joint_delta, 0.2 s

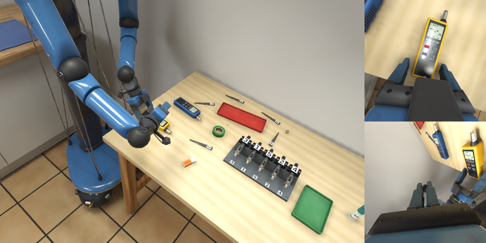R joints 1 23 55 75 -102 -168, 505 -11 208, -25 95 -21, -40 -30 -87, 12. L joints -49 -14 93 -28 -65 67, 357 45 22, 49 9 -87, 17 -99 0, 80. Torso joints 830. Base. Camera 916 -581 855, -34 61 -71, 80 59 11

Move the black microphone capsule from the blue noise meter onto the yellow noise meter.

R500500500500500500495 L500500499500501500460 B500500500
